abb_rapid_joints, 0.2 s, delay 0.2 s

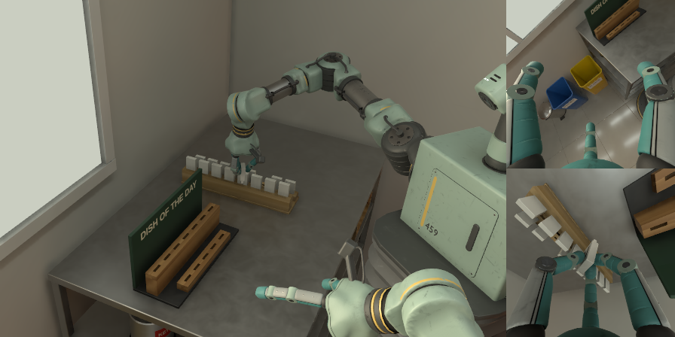R joints 52 102 -64 109 114 -103 63, 261 -625 165, -11 -22 -97, 93 -37 -2, 10, tips 0 -19 147, 9 6 146, -9 5 146. L joints 73 41 -45 118 -117 91 -107, 491 69 363, 30 -70 -65, -90 -44 5, 142, tips 0 82 147, 71 -41 147, -71 -41 147. Torso joints 449. Base. Camera 840 519 991, -40 -74 -54, -89 44 6
T_ROB_R: MoveAbsJ [52.4,101.9,-64.0,108.6,113.8,-103.2,63.5], vmax, fine, tool0;
T_ROB_R: g_MoveTo 10.1;
T_ROB_R: Set_thumb [0.0,-18.7,146.5];
T_ROB_R: Set_index [8.8,5.6,145.5];
T_ROB_R: Set_middle [-8.6,5.1,145.8];
T_ROB_L: MoveAbsJ [73.5,41.5,-44.9,118.2,-117.3,90.5,-107.4], vmax, fine, tool0;
T_ROB_L: g_MoveTo 142.1;
T_ROB_L: Set_thumb [0.0,82.0,146.6];
T_ROB_L: Set_index [71.1,-41.0,146.5];
T_ROB_L: Set_middle [-71.1,-41.1,146.5];
Set_torso [449.3];
Set_base [0.0,0.0,0.0];

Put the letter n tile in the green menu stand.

T_ROB_R: MoveAbsJ [51.0,89.2,-54.8,99.6,124.1,-120.6,92.4], vmax, fine, tool0;
T_ROB_R: g_MoveTo 0.0;
T_ROB_R: Set_thumb [0.0,-13.4,144.4];
T_ROB_R: Set_index [8.4,1.9,144.7];
T_ROB_R: Set_middle [-7.1,0.9,143.6];
T_ROB_L: MoveAbsJ [73.4,41.5,-44.8,118.4,-117.3,90.5,-107.4], vmax, fine, tool0;
Set_base [-0.1,0.1,0.0];
